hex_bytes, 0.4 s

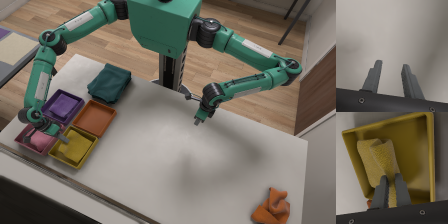R -484 975 387, 42 89 -19, -81 46 36, 12. L 182 856 455, -12 99 -4, 47 9 88, 34. Base. Camera 1049, 3 86 50, 100 -4 0

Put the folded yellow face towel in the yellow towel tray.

7FC8C58708777F9802EBB800800800800800800B1D800800800
